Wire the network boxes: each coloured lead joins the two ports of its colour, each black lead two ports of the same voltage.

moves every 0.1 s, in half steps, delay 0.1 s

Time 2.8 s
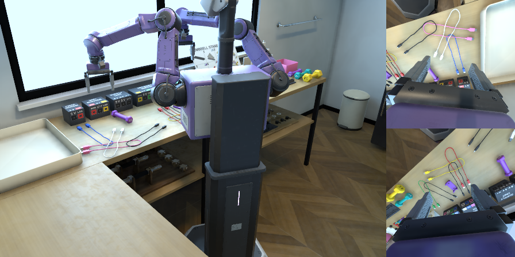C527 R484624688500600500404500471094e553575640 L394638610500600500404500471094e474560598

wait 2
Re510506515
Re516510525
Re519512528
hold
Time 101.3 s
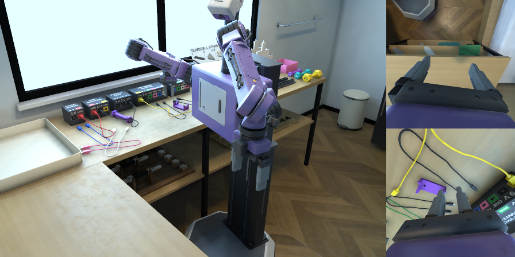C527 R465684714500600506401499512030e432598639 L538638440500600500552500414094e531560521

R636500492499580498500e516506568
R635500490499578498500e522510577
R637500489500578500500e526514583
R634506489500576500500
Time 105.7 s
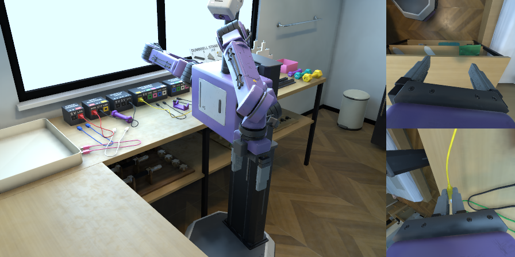C527 R521692705536583457447556564013e444612677 L538638440500600500552500414094e531560520

R470530531470484472500
R470530534471486474500
R480524528476488478500
R492518520483490482500
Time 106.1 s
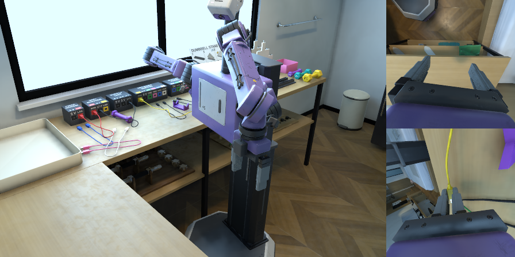C527 R516696709554565446454576546013e446616680 L538638440500600500552500414094e531560520

R499516510491492489500
R501516504497496495510
R500512500500500500505
hold
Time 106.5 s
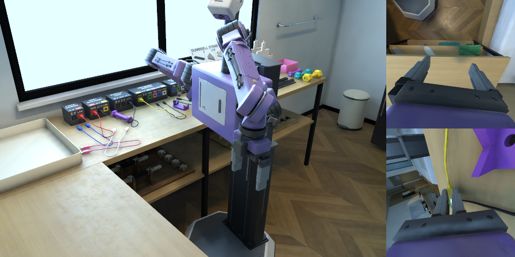C527 R514699712562556444459583537018e448620683 L538638440500600500552500414094e531560520

hold
R500500500500500500500
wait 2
R494500506
R489496512
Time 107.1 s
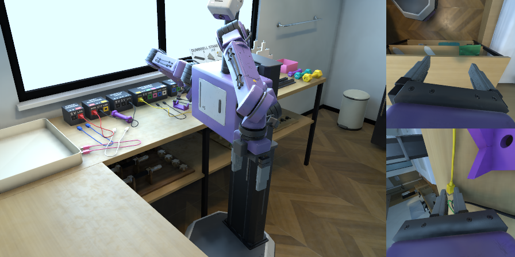C527 R514700712561556444459583538018e449620683 L538638440500600500552500414094e531560520

R482482517
R484466515501500502500
R487460509508498509500
R496462501518498517500
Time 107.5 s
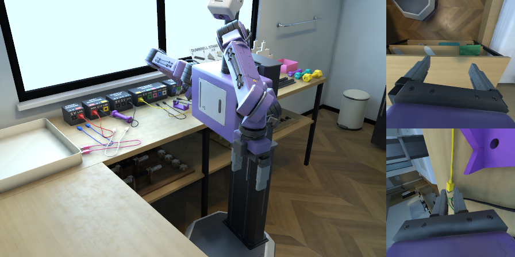C527 R512698715561556445458583538018e448619682 L538638440500600500552500414094e531560520

R499476496526498526500
R506488494529500529512
R506496494530500531500
R506498494532500531500
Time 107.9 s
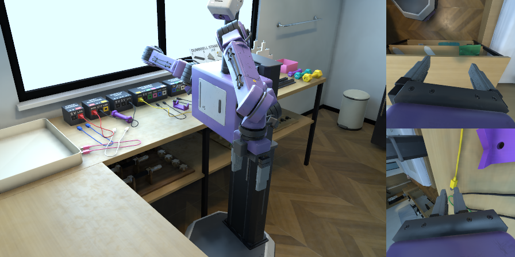C527 R511693714553570453448571547026e444614677 L538638440500600500552500414094e531560521

R504498492532498531500
R504498492532498531500
R504496492532500531500
R504496495532500531500
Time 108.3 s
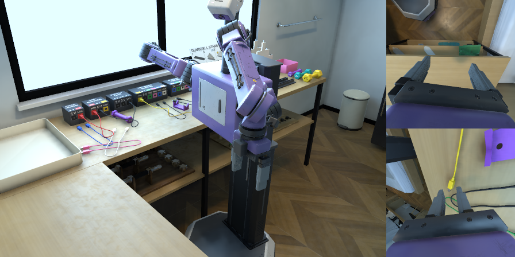C527 R512693713538587469435549558030e442609673 L538638440500600500552500414094e531560521

R504494495532500531500
R504494495531498530500e504478495
R503494493531498530500
R504494495530498528500
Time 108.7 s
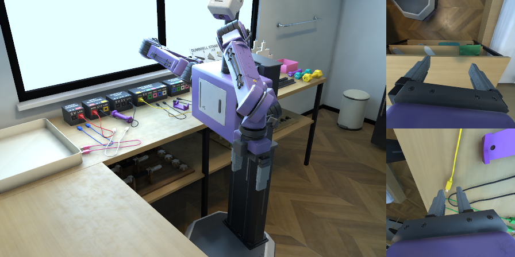C527 R513692712520597487428524565030e442604671 L538638440500600500552500414094e531560521

R502494496524500522500
R503494498517500515500
R502496499510500508500
hold
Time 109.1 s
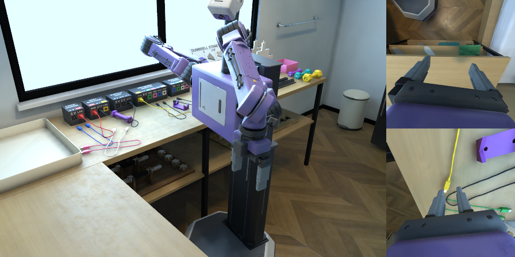C527 R513691711505600502426502567030e444601672 L538638440500600500552500414094e531560521

hold
hold
R501504497498510501494
R502506496497520502500
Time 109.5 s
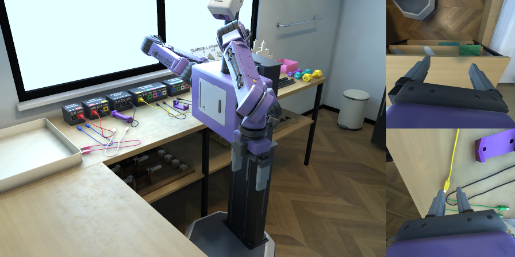C527 R513690711504600504426500567030e444600672 L538638440500600500552500414094e531560520

R503510493498536504500
R507512493496546505500
R506514491496554505500
R506518491496554505500
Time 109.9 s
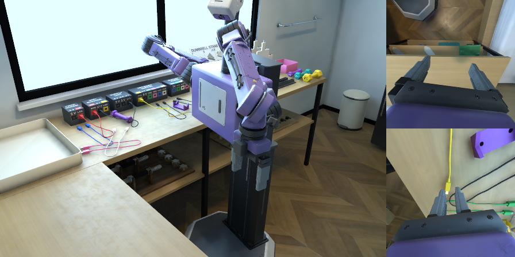C527 R514692710503600502439500579024e446601674 L538638440500600500552500414094e531560520

R504528492498544504500
R504540495499530503500
R501542497501516502500
R502538499
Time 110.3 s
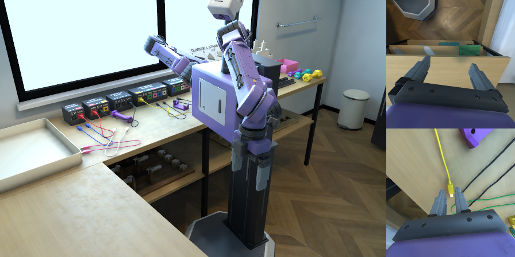C527 R515696709500600500463500593024e448602677 L538638440500600500552500414094e531560520

R500524500
R500512500500500500476
hold
hold
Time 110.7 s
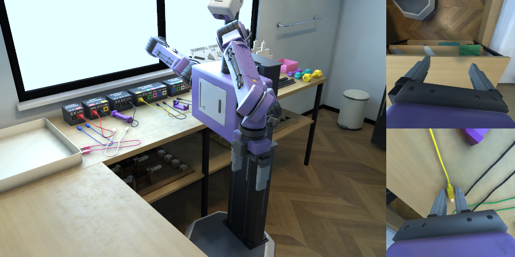C527 R515702709500600500466500594013e449604679 L538638440500600500552500414094e531560520

hold
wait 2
R500484500
R500470500497498499500
R497468499487492494500
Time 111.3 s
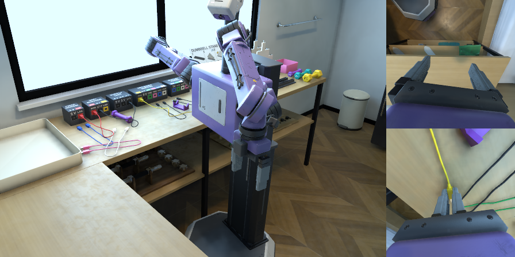C527 R515701709500600500466500594013e449603679 L538638440500600500552500414094e531560520

R496480498475488490500
R494492499464484485500
R494498499460482483500
R494500499462480482500
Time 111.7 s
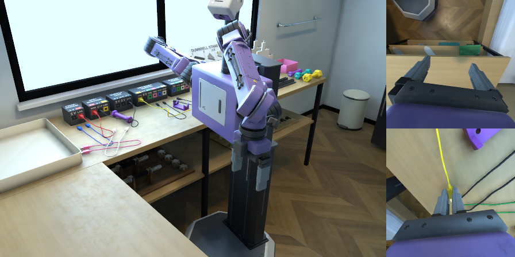C527 R514697709507599485460516590013e448603678 L538638440500600500552500414094e531560520

R494500499462480482500
R494498499464482481500
R496498501462482479500
R496498501464482478500
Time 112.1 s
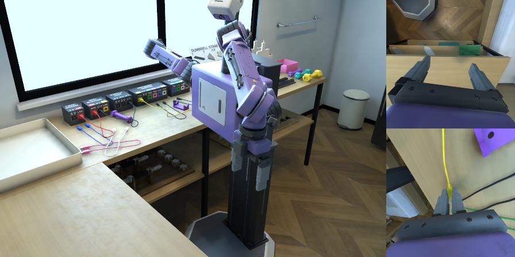C527 R513697708521591465453541578013e447606678 L538638440500600500552500414094e531560520

R495498503463480476500
R495496503465480475500
R495496503466482474500
R497494502466482474500
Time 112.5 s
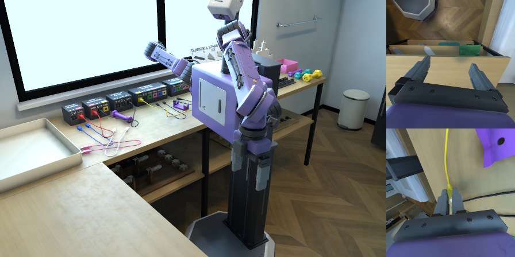C527 R512696709539577450453564561013e447610680 L538638440500600500552500414094e531560520

R497496502468482473500
R496506505473484477500
R498518504481488482500
R499524503489492490500
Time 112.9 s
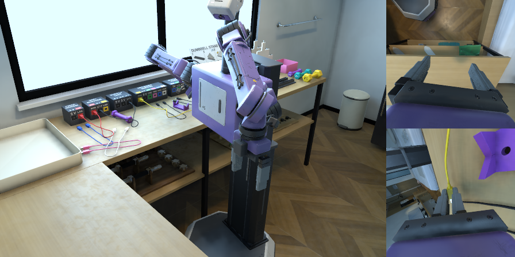C527 R512696709555560442459580544013e448614681 L538638440500600500552500414094e531560520

R500524500495496496510
R499516498500500500505
R499508498500500500500
hold
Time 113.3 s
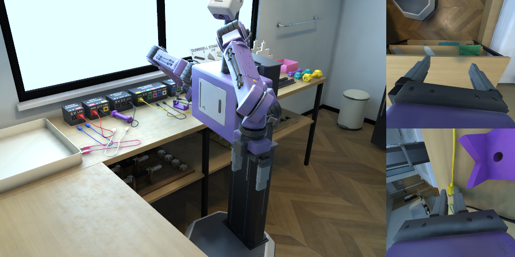C527 R512700710558556441461583540018e450616684 L538638440500600500552500414094e531560520

hold
R494500506
R489496512
R483482518
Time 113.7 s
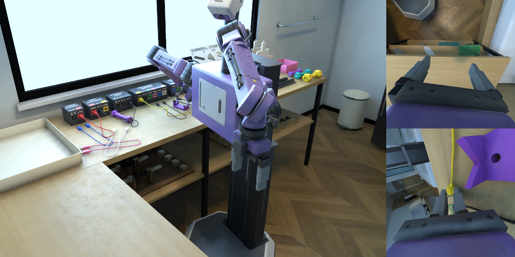C527 R511700710559556441461583540018e450617684 L538638440500600500552500414094e531560520

R485466517501500502500
R489458512510500508500
R497462502518500517500
R499476496528500525500
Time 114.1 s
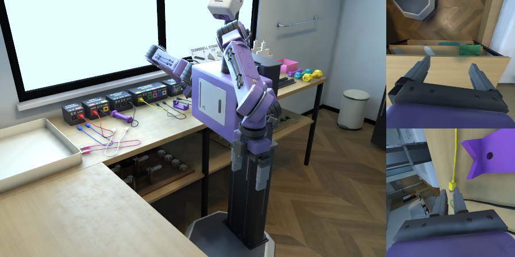C527 R508695713557559443458581542018e449615682 L538638440500600500552500414094e531560520

R504490492530500528512
R504496492533500529500
R506498494533498529500
R503498493535498527500
